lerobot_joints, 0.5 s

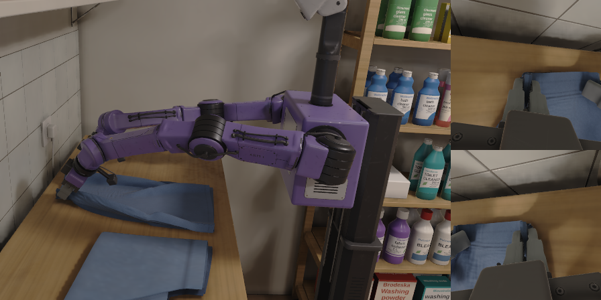R joints 80 12 99 36 -78 -57 26, 779 -95 902, 51 35 -78, 24 -94 -26, 8. L joints 99 -5 34 36 -23 -36 29, 771 28 902, 55 -28 -79, -13 -96 26, 10. Torso joints 724. Base. Camera 362 1209 1492, -4 -94 -34, -100 2 8
{"right_j1.pos": 79.9, "right_j2.pos": 11.8, "right_j3.pos": 99.2, "right_j4.pos": 36.4, "right_j5.pos": -78.4, "right_j6.pos": -56.7, "right_j7.pos": 26.4, "right_grip.pos": 9, "left_j1.pos": 99.2, "left_j2.pos": -4.8, "left_j3.pos": 33.8, "left_j4.pos": 35.7, "left_j5.pos": -23.0, "left_j6.pos": -36.1, "left_j7.pos": 29.3, "left_grip.pos": 11, "t1.pos": 724.2, "forward.pos": 0.0, "left.pos": 0.0, "turn_left.pos": 0.0}

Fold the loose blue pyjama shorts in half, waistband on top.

{"right_j1.pos": 81.1, "right_j2.pos": 15.7, "right_j3.pos": 100.0, "right_j4.pos": 42.1, "right_j5.pos": -76.2, "right_j6.pos": -57.2, "right_j7.pos": 26.0, "right_grip.pos": 6, "left_j1.pos": 104.2, "left_j2.pos": -1.3, "left_j3.pos": 35.4, "left_j4.pos": 43.2, "left_j5.pos": -23.0, "left_j6.pos": -32.4, "left_j7.pos": 26.7, "left_grip.pos": 9, "t1.pos": 724.3, "forward.pos": 0.0, "left.pos": 0.0, "turn_left.pos": 0.0}
